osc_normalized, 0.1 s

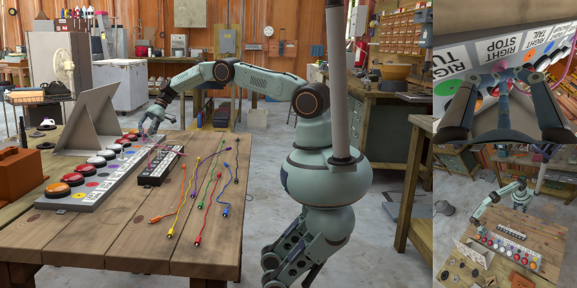R 665 -201 51, 34 55 -77, 39 66 64, 1, tips 0 -5 141, 10 2 143, -10 2 143. Base. Camera 200 1369 464, 9 -96 -27, -100 -9 1

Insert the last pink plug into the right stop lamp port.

[0.001, -0.001, -0.012, 0.000, 0.000, 0.000, 0.70, 0.000, 0.000, 0.000, -0.001, -0.003, -0.006, 0.000, 0.000, 0.000, 0.000, 0.000, 0.000]
